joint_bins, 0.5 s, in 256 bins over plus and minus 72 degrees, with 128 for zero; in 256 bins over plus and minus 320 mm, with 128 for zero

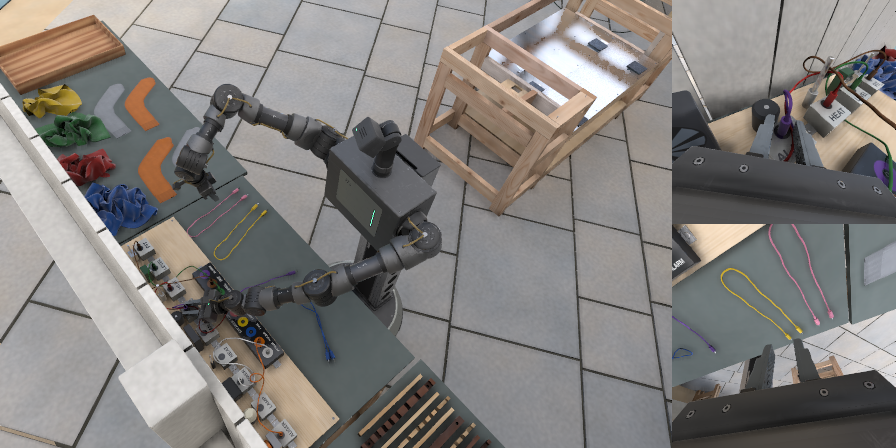R joints 124 42 -140 91 -79 40 -45, 464 -429 243, -34 6 -94, -17 -98 0, 28. L joints 67 -14 -106 27 -2 -1 -90, 758 -162 71, 66 -61 -44, -68 -73 0, 27. Torso joints 775. Base. Camera 923 640 1745, -41 -38 -83, -77 63 9

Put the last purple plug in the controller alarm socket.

127 129 131 132 129 126 133 71 139 148 130 172 119 110 131 63 128 128 128 128
